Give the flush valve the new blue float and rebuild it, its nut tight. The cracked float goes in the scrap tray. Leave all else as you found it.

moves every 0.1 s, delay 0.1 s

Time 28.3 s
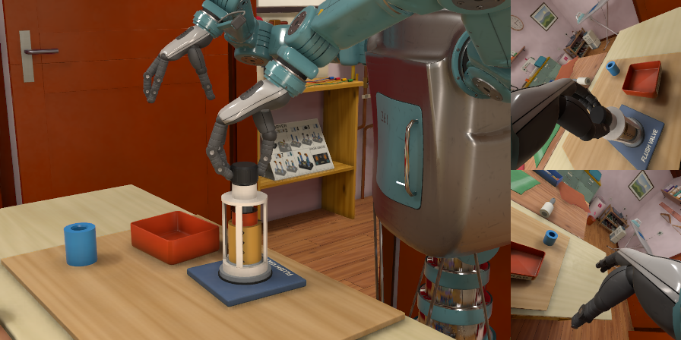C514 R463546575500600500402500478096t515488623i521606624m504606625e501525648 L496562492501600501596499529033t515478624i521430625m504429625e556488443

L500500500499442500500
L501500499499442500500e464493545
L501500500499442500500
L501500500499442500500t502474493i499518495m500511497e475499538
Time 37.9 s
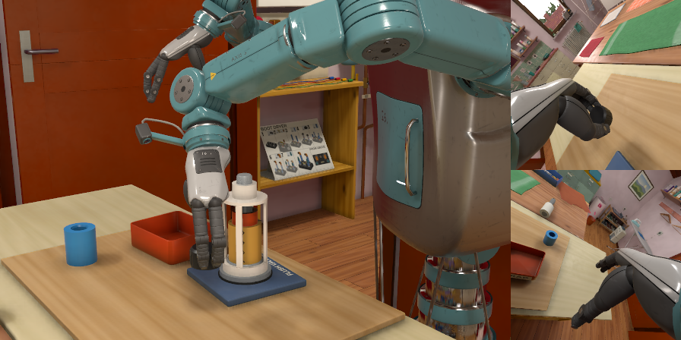C514 R463546575500600500402500478096t515488623i521606624m504606625e501526648 L482586453500600500480500598033t515478624i521429625m504430625e537511449

L494538485e499532496
L497530490500502501500
L499520496
L499513499
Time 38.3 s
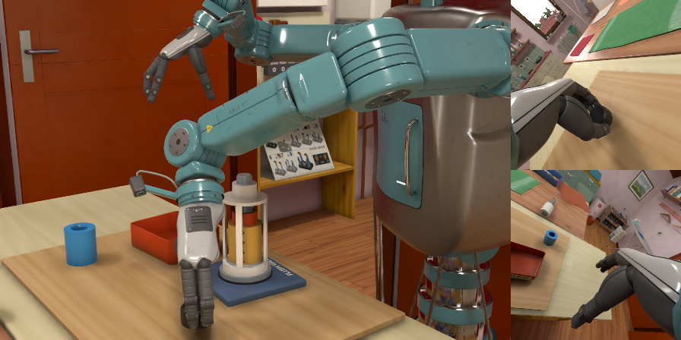C514 R463546575500600500402500478096t515488623i521606624m504606625e501525648 L480601447500600500485500599033t515478624i521429625m504430625e537521448

L499506500
L500502500
hold
hold
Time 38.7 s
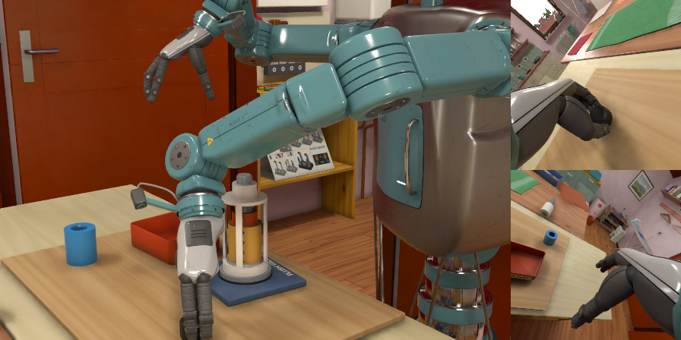C514 R464546575500600500402500478096t515488623i521606624m504606625e501525648 L480603447500600500485500599033t515478624i521429625m504430625e536522449

L500501500500501500500t501482496i500513497m501505499
L500500500500502500500t500494499i500505499m500502499
L500500501500502500500t500501500i500499500m500499500
L500500501500502500500t500501500m500499500
L500500500500502500500t500501500i500498500m500498500
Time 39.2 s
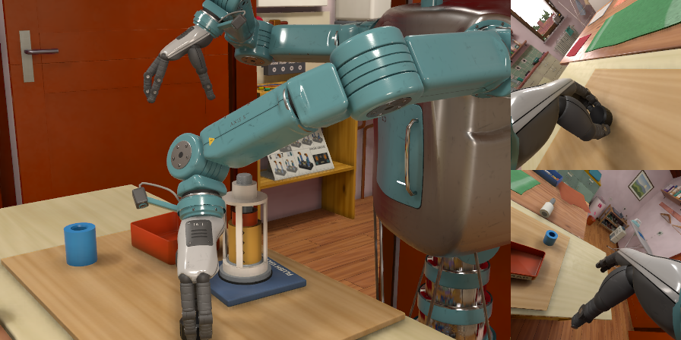C514 R463546575500600500402500478096t515488623i521606624m504606625e501525648 L480603448500600500487500599037t515480624i521428626m504429625e537522448

L500498500500502500500t500502500i500498500m500497500
L500491500t500505500i500494500m500493500
L500482501500502500500t500507500i500492500m500491500
L501470503500505500500i500494500m500494500
